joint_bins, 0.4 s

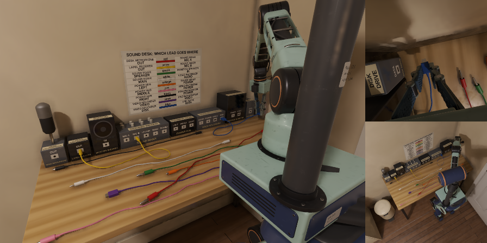R joints 35 54 -9 70 0 49 47, 507 -449 71, 1 -17 -99, -100 -5 0, 19. Torso joints 315. Base. Camera -237 444 437, 82 -43 -36, -47 -88 -2

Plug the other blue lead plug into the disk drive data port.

141 121 146 133 119 122 70 19 128 128 128 128
